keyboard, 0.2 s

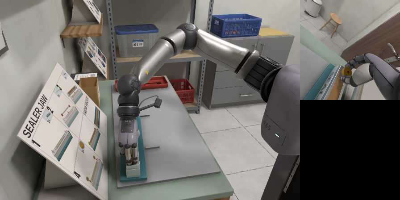R -53 454 456, 0 100 1, -4 1 -100, 21, tips 13 21 104, 20 54 105, 6 56 105, -8 36 47. Base. Camera 544, -1 51 86, 100 1 0

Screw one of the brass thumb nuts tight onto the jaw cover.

> d1 r1 w1 e7 x15 thumb 0 -2 1 middle -1 1 0
